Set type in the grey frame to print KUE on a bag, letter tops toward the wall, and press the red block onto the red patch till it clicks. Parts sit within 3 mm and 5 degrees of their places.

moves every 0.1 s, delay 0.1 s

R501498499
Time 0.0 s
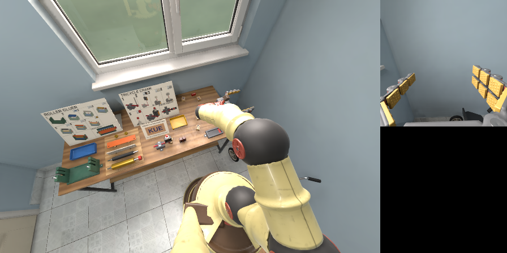C561 R579642373593507537537505407132e538564275

B501505497
B505516489
R499499499 B510531480
B514544472
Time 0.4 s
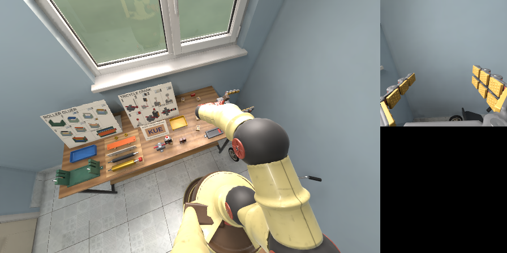C561 R578642374593507537537505407132e536565276

B516551467
B516551467
B514545471
B511534478
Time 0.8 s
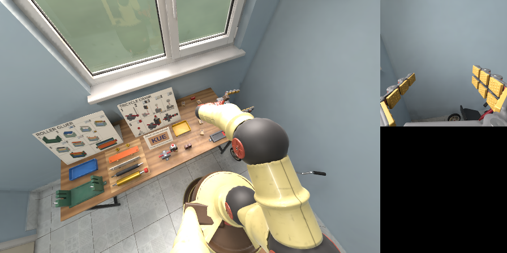C561 R580642373593507537537504407132e541564274

B506519487
hold
hold
hold
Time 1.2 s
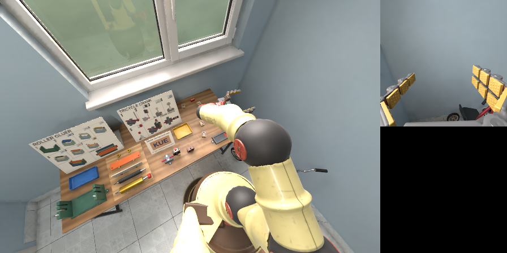C561 R581642372593507537536505407132e539564274

hold
hold
hold
hold
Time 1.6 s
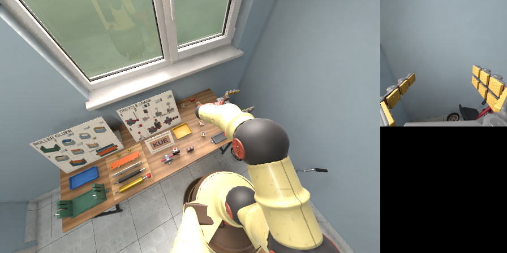C561 R579642373593507537537504407132e538564275

hold
hold
hold
R495508501498498509460
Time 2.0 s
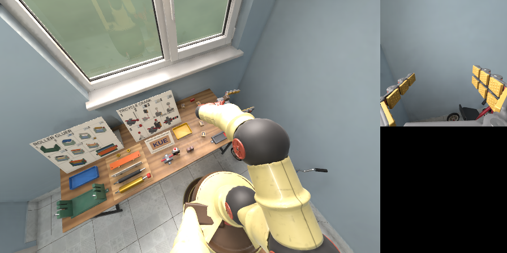C561 R579642373593507537537504407132e537564275

R488519504495495520460
R480529505494493529460
R475537506493493535500
R470543508492493538500
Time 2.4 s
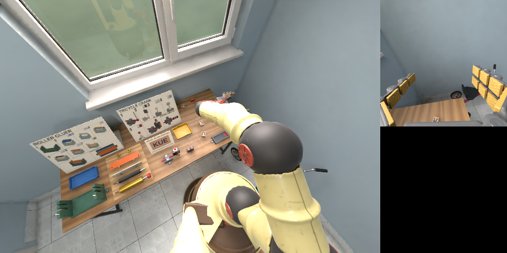C561 R573652375584536541541510409132e539560270

R466546510492494538460
R464548511493496535460
R463549511494498532460e502500520
R463549511494499527460e500507527
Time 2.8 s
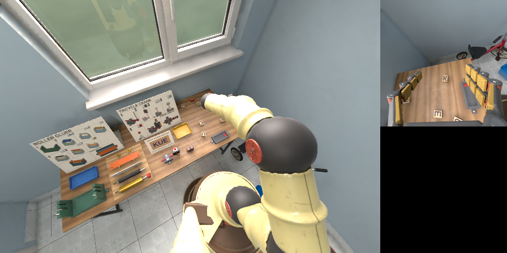C561 R558672380553575540538521410102e541555270

R463549510493500523461
R462550509492500518500
R462551509491499513500
R462551509490498508500
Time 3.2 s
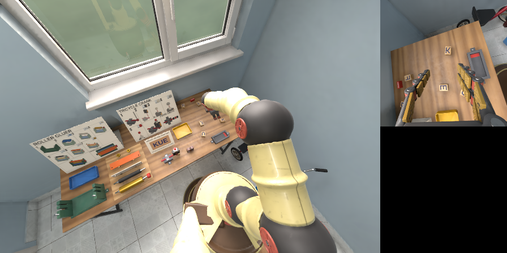C561 R542693384529591531530522407066e539559284

R463549509490498505500
R465546508489497502500
R469542506489497500500
R475534505491497500500
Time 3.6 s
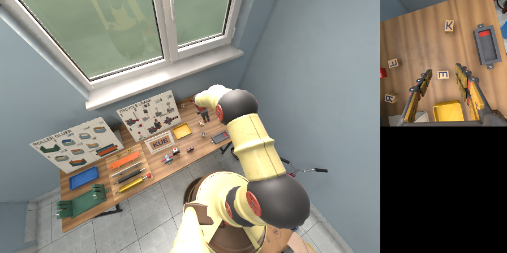C561 R527713388524596516532508406059e532571302

R482525503494497500500
R491511501497498500500
R498503498
hold
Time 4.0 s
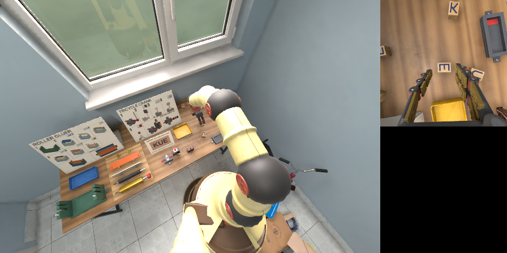C561 R521723389525597509535500406059e526580312

hold
hold
hold
R501497499
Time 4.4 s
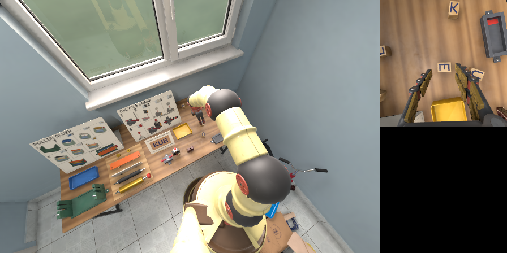C561 R521723389524597509535500406059e526580312

hold
hold
hold
hold
R502503499
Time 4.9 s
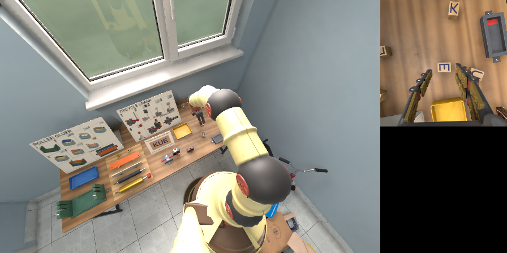C561 R521722389524597509535500406059e526580312

R504508499500501500500
R506516498
R506520499500501500500
R506521500
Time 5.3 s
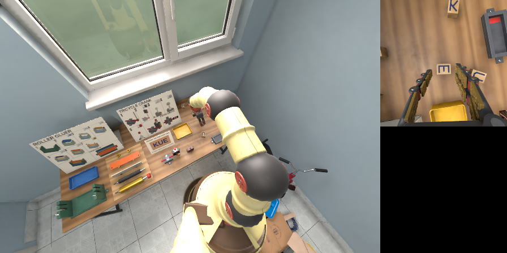C561 R522728389524597509534500406059e526582314

R506517501501500500477
R504511500
R503506499
hold
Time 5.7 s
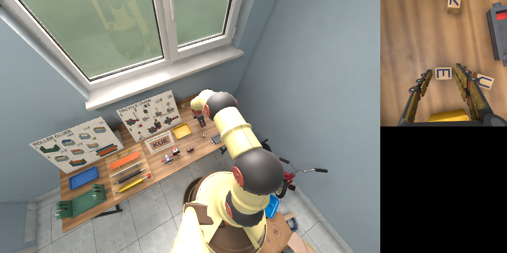C561 R524735389524597509534500406059e526588316

hold
hold
hold
hold
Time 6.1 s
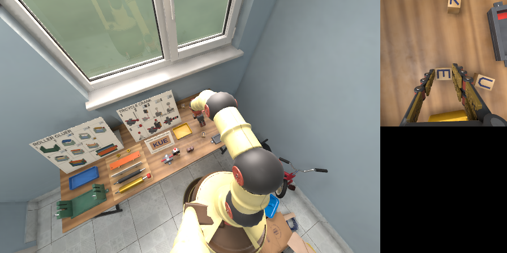C561 R524735390524597509534500406044e526588317

hold
hold
R501498498500500500490
hold
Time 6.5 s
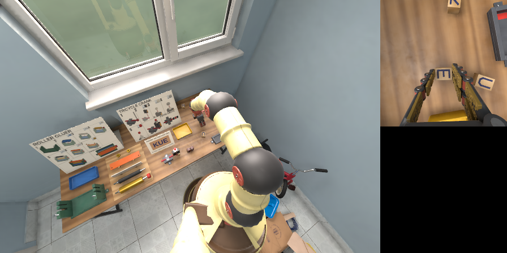C561 R524735390524597509534500406043e526588317

hold
hold
hold
hold
R500493498
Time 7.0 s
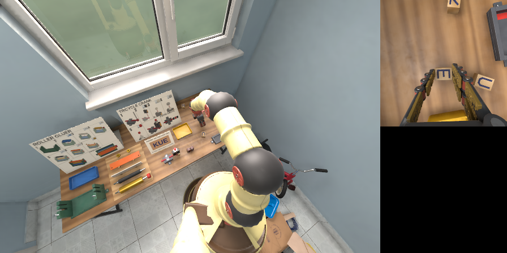C561 R524735389525597509534500406043e526588317

R500486496501500501500
R506476489503500501500
R515469480504499501500e512474475
R525465470504497501500e518470465
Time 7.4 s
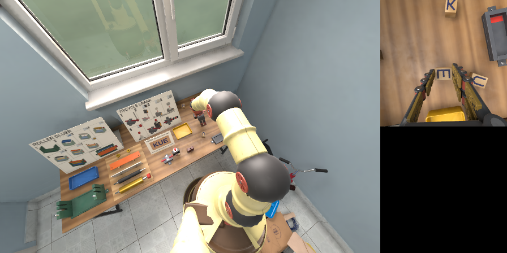C561 R526729386524596512534503406043e528583313

R533468462503496501500
R539479457501496499500
R541491455499495498500
R541505455497494497500
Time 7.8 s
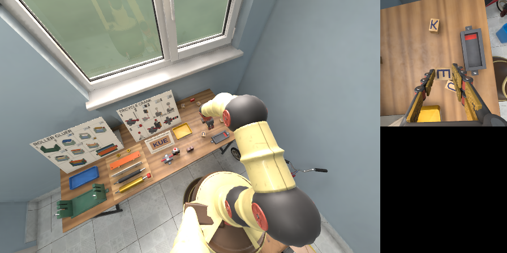C561 R539718372522596518540508409043e536570297

R538515459495494497500
R531521466495495498500
R522520476496496499500
R512512487497498499500
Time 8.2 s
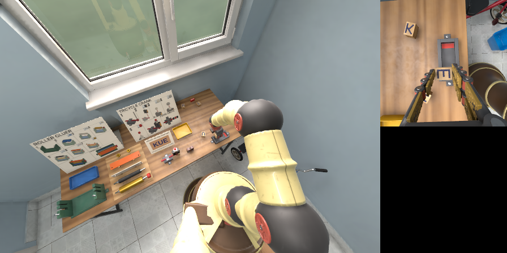C561 R553725356523596514548502412043e542568292

R504503495
hold
hold
hold
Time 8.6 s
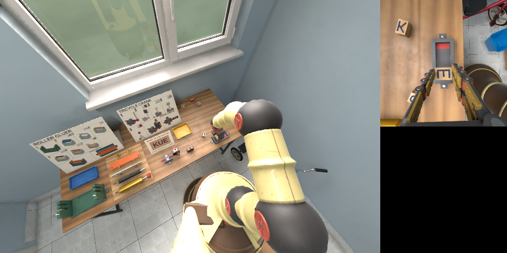C561 R555727354523596512549500413043e543569293

R500500498
R499502498500501501500
R498503498
R499504499
R501504499
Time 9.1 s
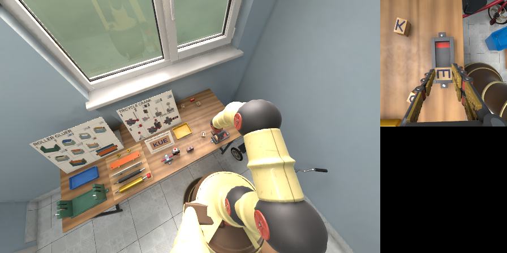C561 R554728354523597512548500412043e543570293

R501504499
R500504499
R499504498
R499503497
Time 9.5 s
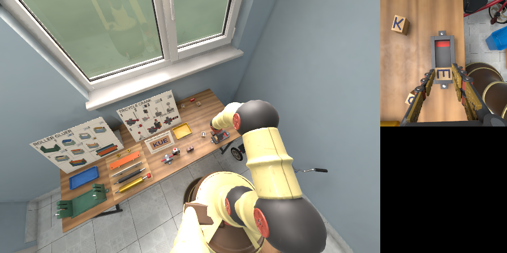C561 R554731354523597512548500412043e543572294

R498502497
R497501497
R498500497
hold
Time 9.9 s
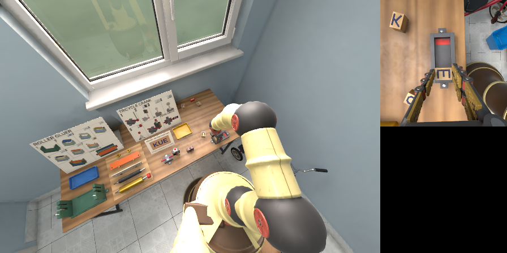C561 R553732353523597512548500412043e542573294

hold
R500498498500500501510
hold
R501498498
